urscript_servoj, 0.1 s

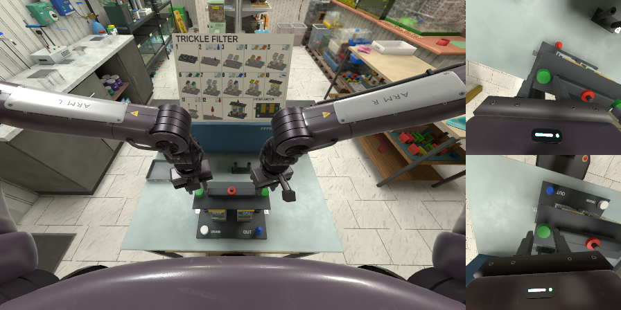R joints 121 31 -124 128 -61 11 -16, 361 -112 235, 0 0 -100, -31 95 0, 40. L joints 114 35 -116 127 -69 8 16, 365 120 235, 0 0 -100, 31 -95 0, 40. Torso joints 871. Base. Head 0 52. Camera 131 0 725, 61 0 -79, 0 -100 0
servoj([2.1119, 0.5359, -2.1591, 2.2289, -1.0643, 0.1908, -0.2779]) # right
rq_move(161) # right
servoj([1.9903, 0.6175, -2.0303, 2.2134, -1.2065, 0.1467, 0.2861]) # left
rq_move(163) # left
set_torso([0.871])
set_base([0.000, 0.000, 0.0000])
set_head([-0.0003, 0.9093])

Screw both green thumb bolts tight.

servoj([2.1547, 0.5064, -2.2039, 2.2324, -1.0137, 0.2095, -0.7230]) # right
servoj([1.9589, 0.6291, -2.0000, 2.2107, -1.2334, 0.1352, 0.7411]) # left
set_base([0.000, 0.000, -0.0002])
set_head([-0.0022, 0.9092])
